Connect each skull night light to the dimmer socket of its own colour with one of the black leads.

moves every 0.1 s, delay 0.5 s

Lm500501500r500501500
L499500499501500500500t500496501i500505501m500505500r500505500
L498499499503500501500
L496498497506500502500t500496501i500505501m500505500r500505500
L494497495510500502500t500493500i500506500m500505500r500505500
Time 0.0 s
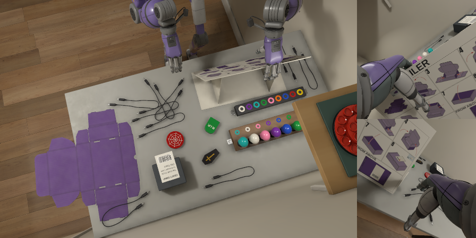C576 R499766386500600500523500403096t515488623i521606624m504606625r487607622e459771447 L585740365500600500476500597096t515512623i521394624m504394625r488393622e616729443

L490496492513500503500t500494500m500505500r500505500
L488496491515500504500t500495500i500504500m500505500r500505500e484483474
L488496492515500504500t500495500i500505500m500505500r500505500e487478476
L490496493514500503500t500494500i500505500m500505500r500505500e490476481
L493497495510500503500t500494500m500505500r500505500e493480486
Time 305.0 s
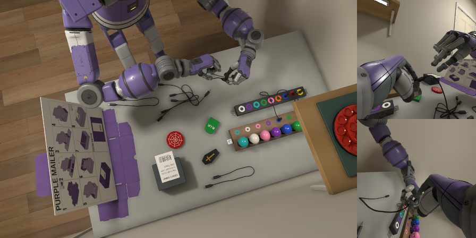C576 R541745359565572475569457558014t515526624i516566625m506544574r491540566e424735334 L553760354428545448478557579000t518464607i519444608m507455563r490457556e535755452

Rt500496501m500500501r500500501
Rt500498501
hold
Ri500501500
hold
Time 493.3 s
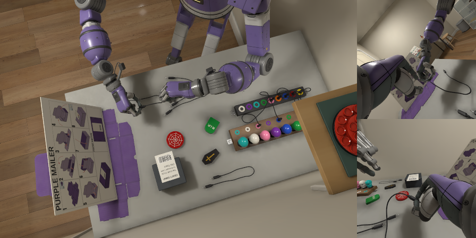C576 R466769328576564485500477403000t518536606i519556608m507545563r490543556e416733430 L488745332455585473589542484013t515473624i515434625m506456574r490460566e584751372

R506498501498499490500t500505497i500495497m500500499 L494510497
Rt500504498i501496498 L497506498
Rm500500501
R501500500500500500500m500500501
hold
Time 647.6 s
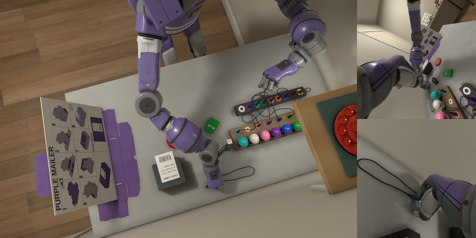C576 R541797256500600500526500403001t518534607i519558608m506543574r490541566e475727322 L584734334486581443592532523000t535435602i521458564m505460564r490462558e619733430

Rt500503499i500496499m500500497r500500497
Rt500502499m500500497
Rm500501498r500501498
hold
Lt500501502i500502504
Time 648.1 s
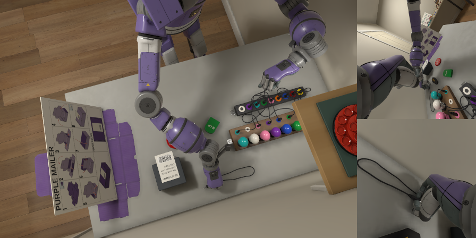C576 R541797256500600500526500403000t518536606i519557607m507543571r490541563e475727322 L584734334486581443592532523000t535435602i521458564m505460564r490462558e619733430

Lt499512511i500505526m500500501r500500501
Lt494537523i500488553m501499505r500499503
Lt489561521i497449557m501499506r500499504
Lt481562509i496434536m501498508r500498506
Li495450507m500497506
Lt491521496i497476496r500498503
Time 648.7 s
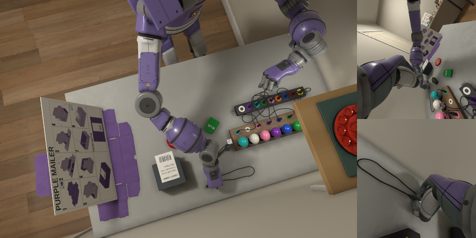C576 R541797256500600500526500403001t518535606i519557607m506544568r490542560e475727322 L584734334486581443592532523000t535436603i520460566m505460564r490462558e619733430

Lt496508498
hold
hold
hold
hold
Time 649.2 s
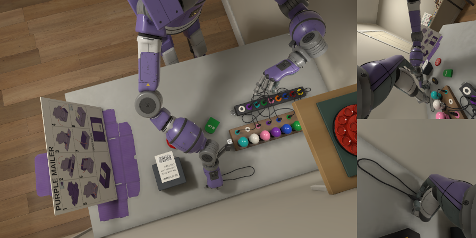C576 R541797256500600500526500403001t518535606i519557607m506544568r490542560e475727322 L584734334486581443592532523064t518508624i516400625m506457573r490460565e619733430

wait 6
R501494500 L499500496t500495502i500511502
R504486499500500499500 L498501490500499501500t500490502i500517502
R513478495501498495500t501504499r500500501 L494501479500497502500t500489501i500516501
R523475494503495489500t501505499i501495498 L492501469500495503500t500488500i500512500
R528476498505491482500t500505498m500500499r500500499 L490500462500494503500i500512500
R528479502506489477500t500506497i501494497 L489499460500494503500i500512500
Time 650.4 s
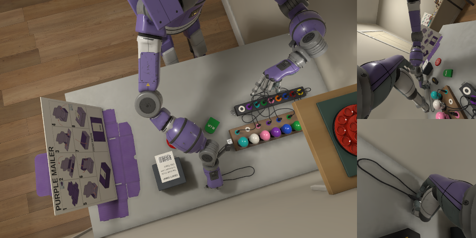C576 R541796256500600500526500403000t518535606i519556608m506544568r490542560e475726321 L584734334486581443592532523070t515512623i515397624m506456574r490459566e619733429

R525480506507488474500t500507497i501493496m500500498r500500498 L488498460500494503500t500497498i500512500
R523480510507488473500 L488499461500494503500t500492500i500512500
R519480513507488472500t501508496i502492495m500500498r500501498 L490499462500494503500t500488500i500510500
R516479516507488472500 L490500464500494503500t500488500i500505500
R512478518507488473500t501509496i502491495m500501498r500501498 L491500467500495502500t499489500i499503500
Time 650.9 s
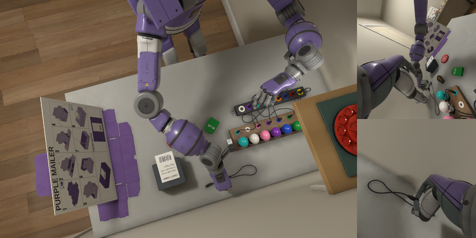C576 R554784255524597508537498407000t518536606i519556608m506544567r490542560e475724320 L579734317486581442588536530043t515496625i516421626m506456574r490459566e614733416

R510476520507488473500 L492502468500495502500t499489500
R507474522507487472500 L493504470500495502500t500493500
R503474523507487472500 L493507474500496502500t501497499i501506498m500500499
R500476521506489475500 L495510478500497501500t500499500i500501500m500500501
R499479518505490479500 L496511482500498501500t500499500i500501500m500500501
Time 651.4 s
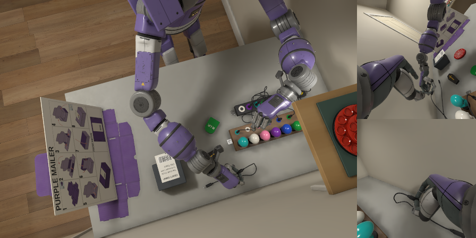C576 R565772263562573528553487416000t518536606i519556608m507544565r490543557e472729324 L573734298488580442583541539023t515483624i516433626m506456574r490459566e606730401

R500485512504493486500 L497510487t500493499i500506499m500500499r500500499
R501492506503496492500t501509495i501490494m500500499r500500499 L499509492499499500500t500499500i500499500m500500499r500500501
R501497503502498496500 L499506496t500498500m500500499
L500503499m500500501
hold
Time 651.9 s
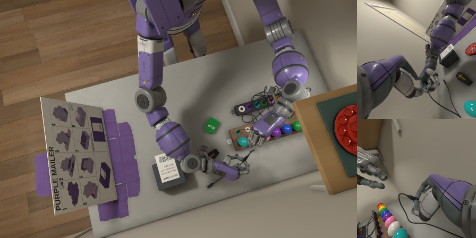C576 R567757275580535549559469426000t518536606i519556608m507545564r490543557e477738330 L570738285489581442579543544015t515476624i515435625m506457575r490459566e598727392

hold
hold
hold
hold
hold
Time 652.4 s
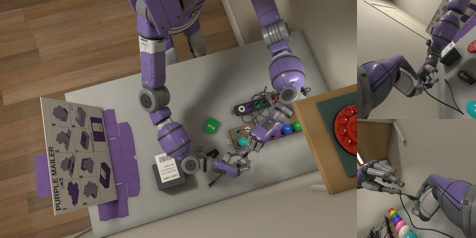C576 R567755276580528553559466427000t518536606i518556608m507545563r490543556e479739330 L569740282489580441579543544012t515473624i515435625m506456574r490459566e596727391

hold
L500502499501499501500
L500505497501498502500
L499509493502495504500
L498513490503493506500
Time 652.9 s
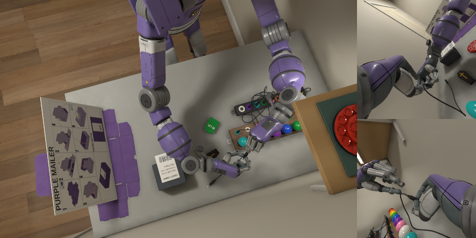C576 R567755276580528553559466427000t518536606i518556608m507545563r490543556e479739330 L569740282489580441579543544012t515472624i515434625m506456574r490459567e596727391

L496516491503493507500
L495517493502494506500e497503499
L494514496e501501500
L496509499501498501500e502500501
L497504501
L499501501500500500500
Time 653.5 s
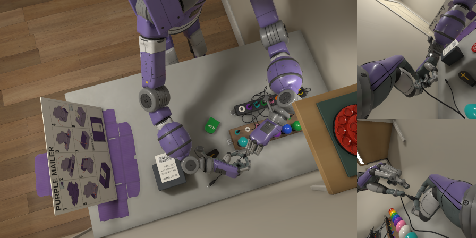C576 R567755276580528553559466427000t518536606i518556608m507545563r490543556e479739330 L569745279488582443572547552012t515472624i515434625m506456574r490459567e593728389

hold
L500500500
hold
hold
hold
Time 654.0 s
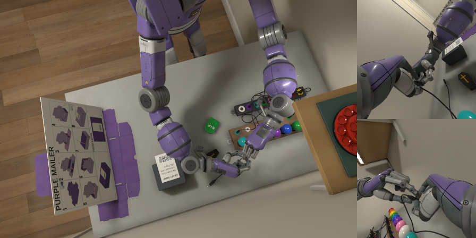C576 R567755276580528553559466427000t518536606i518556608m507545563r490543556e479739330 L567750278487582444567549556012t515472624i515434625m506456574r490459567e593728390

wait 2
Lt500496500i500504500
Lt500495500
Li500505500
Lt500496500i500505500
Lt500497500i500505500
Lt500496500i501505500
Lt500496500i501505500
Lt500498500i500501500
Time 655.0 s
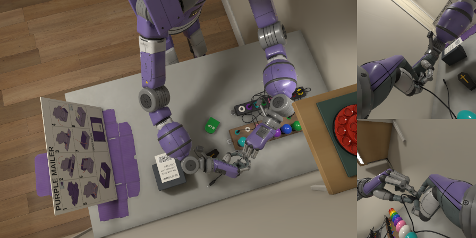C576 R567755276580528553559466427000t518536606i518556608m507545563r490543556e479739330 L567750278487582444567549556006t515468624i516438625m506456574r490459567e593728390

Lt500494498i501507497m500500499r500500499
Lt501487496i502514495m500500497r500500497
Lt502481493i504519492
Lt502482494m500500497r500500497
Lm500500497r500500497
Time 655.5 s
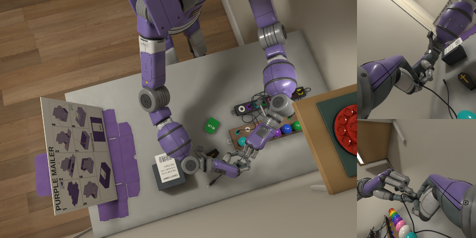C576 R567755276580528553559466427000t518536606i518556608m507545563r490543556e479739330 L567750278487582444567549556001t515466625i516443626m506456574r490459567e593728390

Li496517493m500500497
Lm500500497r500500497
hold
Lm500500497r500499497
R500500501t500506497i501494497
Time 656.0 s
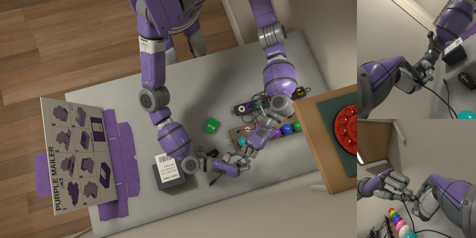C576 R567755277580528553559466427000t518535607i519555607m507545563r490543556e479739331 L567750278487582444567549556000t515463624i525446625m506456570r490459563e593728390

Rt500501500i500499500
Rt500499500i500501500 Li503518493m500500497r500499498
Rt500498500i500502500
Rt500497500i500502499 L500500499
Rt501496500i500502499 Lt503482494m500499499r500499499
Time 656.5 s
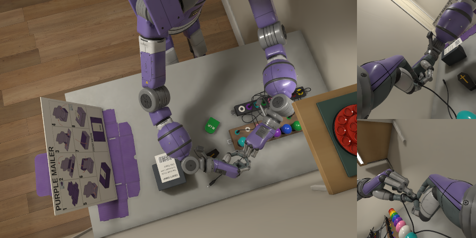C576 R568755276580528553559466427000t518536606i519556608m507545563r490543556e479739330 L566750278487582444567549556000t513464624i516445626m506456566r490459558e593728390

Rt500493500i499508499m500499503r500499503
Rt500496500i499508499m500500506r500498506
Ri499506500m500500506r500497507
Ri500501500m500500506r500499506
Rm500499505r500500504
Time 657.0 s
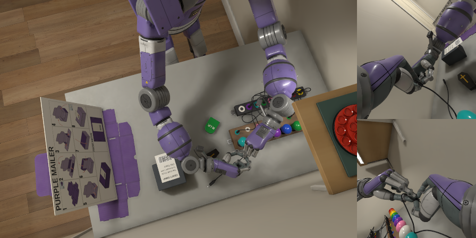C576 R567755276580528553560466427004t518533606i518559608m507545563r490543556e479739330 L567750278487582444567549556000t514464624i516445626m506456563r490457556e593728390

Rm500499504r500500503
Ri500499500
hold
R499501498m500500501
R494503494
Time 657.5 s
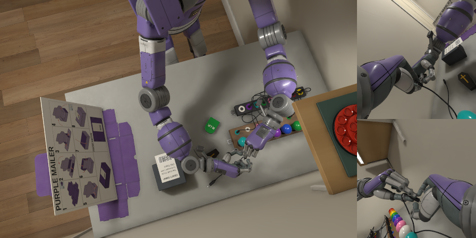C576 R567755277580528553559466427011t518529606i518566608m507544571r490540564e479739330 L567750278487582444567549556000t513464624i516445626m506455563r490457556e593728390

R488508487499500501500
R480515479498500503500
R474520474496501507500
R472522474493503515500
R472521477490504521500 L501500501501499499500
R475519480488504524500
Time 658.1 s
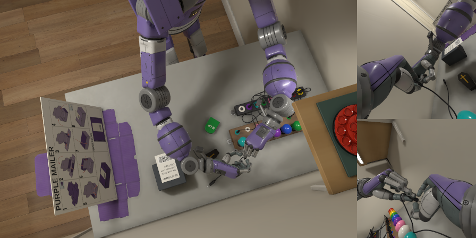C576 R566756275580528553560466427010t518529606i518565608m507543574r490540566e480738329 L567750278487582444567549556000t513464624i516445626m506455563r490457556e593728390

R478518482487504525500e474491495 L502499501501499499500
R480517483486504527500 L503500500501498498500
R482516485486505527500 L503500500501498498500
R484515486486505527500 L502499501501498498500
R485515488486505527500 L502499502501498498500
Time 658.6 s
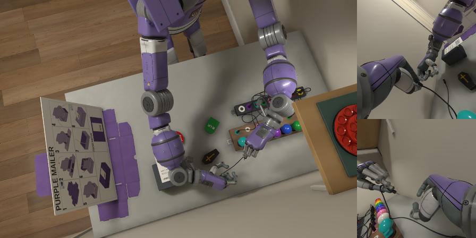C576 R552767262573552545564473428010t518529606i518565608m507544574r490540566e479730323 L567750278488583445567548557000t513464624i516445626m506455563r490457556e593728390

R487515489486505528500 L503500501502498498500
R490515490487505527500 L503500501502498498500
R492516491487504525500 L503499501502498498500
R495516493490503518500 L503500501501498498500
R498516496495502510500 L502500501501498498500
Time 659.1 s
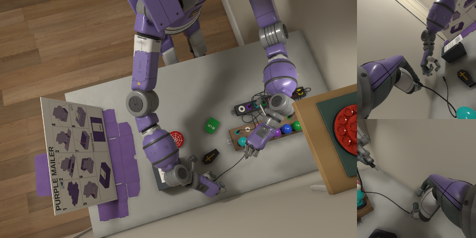C576 R541778253539589522568488428010t518529606i518565608m507544574r490540566e467723321 L568750279493584446567544560000t513464624i516445626m506455563r490457556e595728390

R499513498
R499507499
hold
R500500500
hold
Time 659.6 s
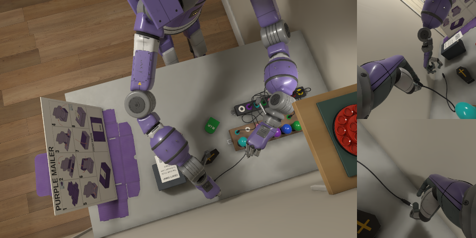C576 R535787248501600501565500424010t518529606i518565608m507544574r490540566e470721319 L570750279498585448566540564000t513464624i516445626m506455563r490457556e596727391

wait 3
R501502501
R502505501
R504509503499500500500
R506511504
R506513503
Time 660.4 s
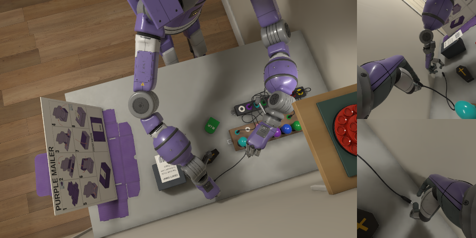C576 R534789247499600501565501424010t518529606i518565608m507544574r490540566e471722319 L570750279499586449566540564000t513464624i516445626m506455563r490457556e596727391

R504514502500500499500
R501511501
R500507501
R500503500
hold
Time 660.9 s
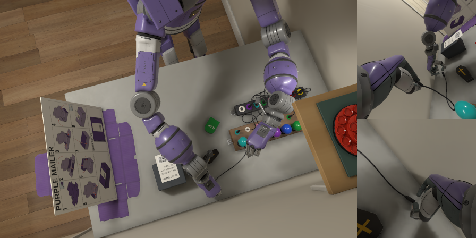C576 R537794249499600500565500424010t518529606i518565608m507544574r490540566e474724320 L570750279499586449566540564000t513464624i516445626m506455563r490457556e596727391

hold
Rt500503500i500498501
Rt500505500i501496501
hold
Ri501495500
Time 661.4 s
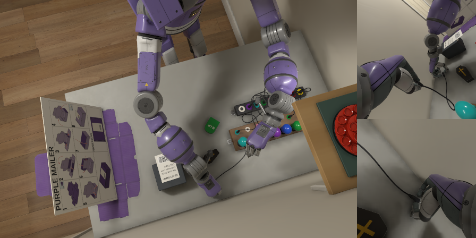C576 R537797249500600500565500424010t518529606i518565607m507544574r490540566e475725321 L570750279499586448566540564000t513464624i516445626m506455563r490457556e596727391

Rt500502500i500495500
hold
R499501500t500502500i500498501
Rt500501499i500498499m500500499
Rt501504497i501495497m500500497r500500497
Rt501507495i502492495
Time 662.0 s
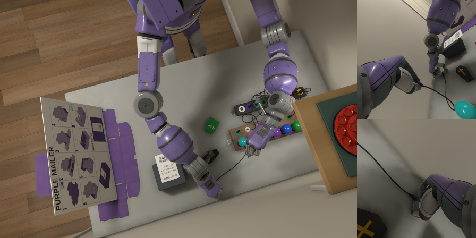C576 R537797249501600500565499424002t518534606i519559607m507544574r490540566e475725321 L570750279499586449566540564000t513464624i516445626m506455563r490457556e596727391

Rt500506497i501494497m500500497r500500497
Rt500504499i500496499m500500497r500500497
Rt500502500i500497500m500500497
Rm500500497r500501498
R500501500m500500499
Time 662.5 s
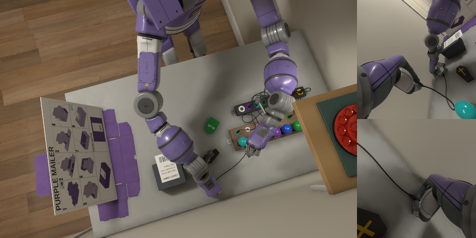C576 R537797249500600500565500424000t518535605i519557606m507544572r490540564e475725321 L570750279499586449566540564000t513464624i516445626m506455563r490457556e596727391

R500500500 L500501500
R500494501 L500502503501499500500
R500486501 L501504509503497500500
R500474505501499499500t500504498i500496498r500500501 L501507521505494501500
R501466511504498497500t501505498 L502509533508491502500
R502463521507496495500i501495498r500501500 L503511544511489502500
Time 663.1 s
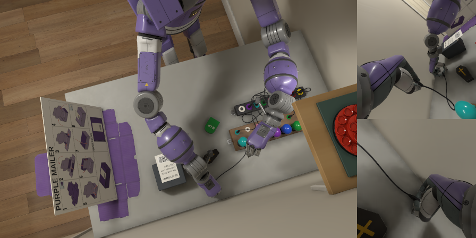C576 R537797249500600500565500424001t518535606i519557607m507544568r490541560e475725321 L570750279499586448566540564000t513464624i516445626m506455563r490457556e596727391

R503464530510494493500t500506498i501494497m500500499r500501499 L504511551512487502500
R502468538511493492500m500500498r500501498 L505511554512487502500
R503470542512493492500t500507497i501493496m500501498 L505511553512487502500
R504471545513493492500t501508497i502492496m500501498r500500498 L504512551511487502500
R504472547514493491500 L504514548511488502500
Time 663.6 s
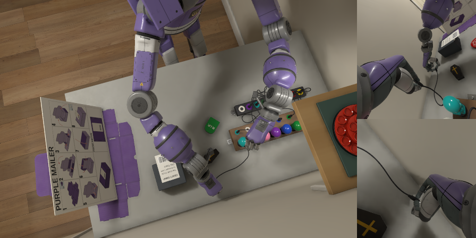C576 R537785252503600503566500425000t518535606i519556608m507544568r490541561e466720320 L571753290502590457558534574000t513464624i516445626m506455563r490457556e601734400

R504472548514492490500t501509496i502491495m500500498r500501498e478489505 L504518543511489502500
R504473546514492491500i501490494r500501498 L503522535510490502500
R504474541513493492500 L503530525508492501500
R503477533512494493500 L502534516506495501500
R503484521508496494500 L501528507
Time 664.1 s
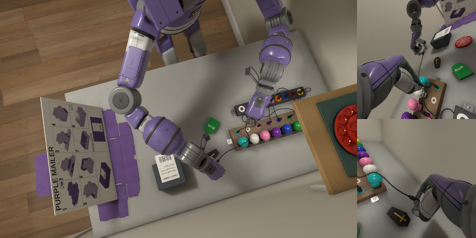C576 R540768274515596524575504434000t518536606i519556608m507545566r490542558e452715322 L574760319507597477537519591000t513464624i516445626m506455563r490457556e607742418

R502491510504498497500t501509495m500501499 L500519502501499500500
R501497504502499499500 L500510500
hold
L500500500
hold
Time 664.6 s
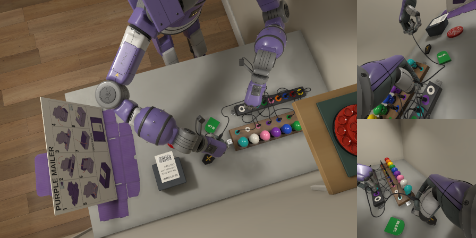C576 R542754296525586546583506445000t518536606i518556608m507544564r490543556e445712324 L575774334507599491523507597000t513464624i516445626m506455563r490457556e605747428

hold
hold
hold
hold
L498501498502500503500
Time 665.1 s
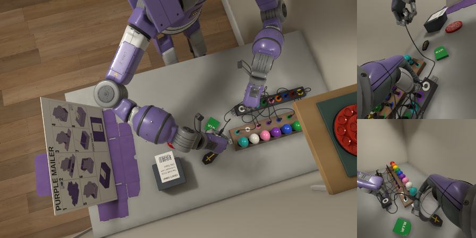C576 R542753298525584548584505446000t518536606i518556608m507545563r490543556e445712324 L576778334507599492522507597000t513464624i516445626m506455563r490457556e605748429

L497502497504500505500
L498504497503500504500
L500507499
L500508500
L501508500
hold
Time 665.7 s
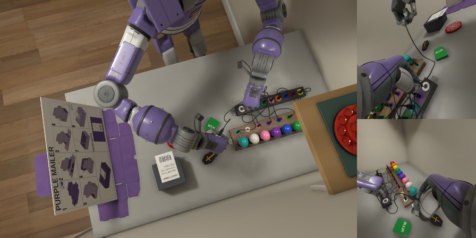C576 R542753298525584548584505446000t518536606i519556608m507545563r490543556e445712324 L575778334504600493522505597000t513464624i516445626m506455563r490457556e604748428

L500504501
hold
hold
L501505501t505477491i505524489
L501506501t505476490i505525488
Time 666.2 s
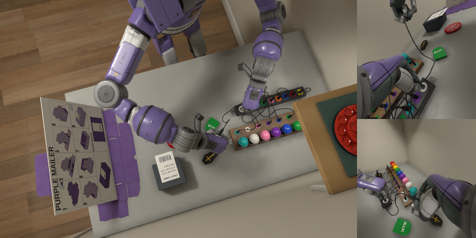C576 R542753298525584548584505446000t518536606i519556608m507545563r490543556e445712324 L575781333502600495522505597000t513464624i516445626m506455563r490457556e604748428

L500508502501500500500
L500507502i505525488
Rt501509496i502489493 L500506502
hold
hold
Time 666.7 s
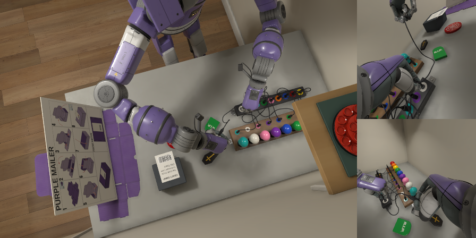C576 R542753298525584548584505446000t518536606i519556608m507545563r490543556e445712324 L575781333502600495522505597000t513464624i516445626m506455563r490457556e604748428

L500502500t505479492i504522490r500500501
L500499500500500500500t504491496i502510495m500501505r500502504
L500499500t503504500i499495499m500503507r500503507
Lt502509501i498490500m500501506r500501505
Lt502509501i498488500r500501506
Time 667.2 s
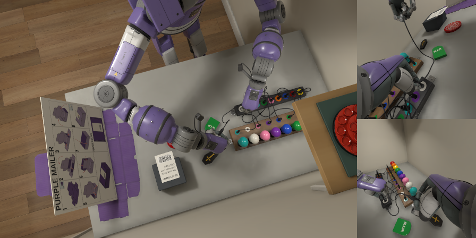C576 R542753298525584548584505446000t518536607i519556608m507545563r490543556e445712324 L575782333502600495522505597000t512463624i516445626m506455563r490457556e604749428

L499498500m500500502
L500492500t501502500i500497500m500500502
R503501503501500498500 L500483500m500500502
R513503510503501495500 L502468502499502499500t500499500i500501500m500500502
R524506518505501491500 L505455504497504499500m500500502
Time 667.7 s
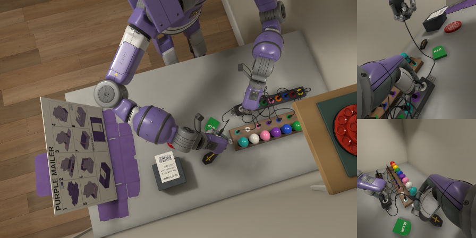C576 R542753298525584548584505446000t518536607i519556608m507545563r490543556e445712324 L575782333502600495522505597006t515469624i515438625m506457570r490459562e604749428

R534509525506501487500 L509448508493508498500i500501500m500500502
R540510530508502485500 L512446512490512497500
R542508532508502484500 L516448515488515496500
R542505532508502484500e517527507 L518451515487516496500
R542501533509502482500e519528510 L520452516486517495500e526474525
